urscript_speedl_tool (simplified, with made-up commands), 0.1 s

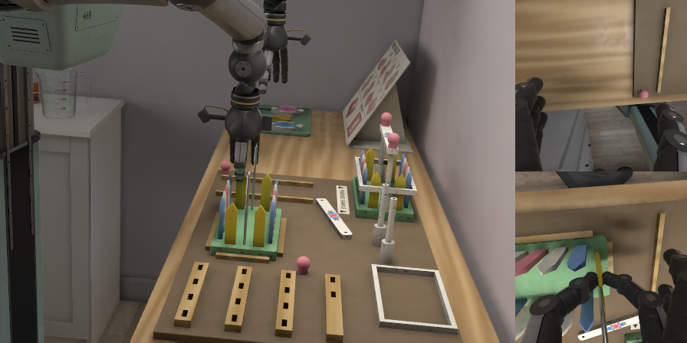R -2 515 1511, 0 100 8, 8 -8 99, 1, tips 0 -11 144, 23 78 145, 0 7 145, -23 77 145. L 58 403 1909, 0 100 0, -24 0 -97, 126, tips 0 76 145, 23 -74 147, 0 -74 147, -23 -74 147. Base. Camera 631, 2 32 95, 100 -7 0

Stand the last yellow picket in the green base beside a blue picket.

right: speedl(in_tool([-0.002, 0.002, 0.012, 0.00, 0.00, 0.00]), a=5)
right: rq_move(255)
right: set_thumb([0.000, 0.000, 0.000])
right: set_index([0.000, 0.000, 0.000])
right: set_middle([0.000, 0.000, 0.000])
right: set_ring([0.000, 0.000, 0.000])
left: speedl(in_tool([0.000, 0.000, 0.000, 0.00, 0.00, 0.00]), a=5)
left: rq_move(0)
left: set_thumb([0.000, 0.000, 0.000])
left: set_index([0.000, 0.000, 0.000])
left: set_middle([0.000, 0.000, 0.000])
left: set_ring([0.000, 0.000, 0.000])
set_base([0.000, 0.000, 0.00])
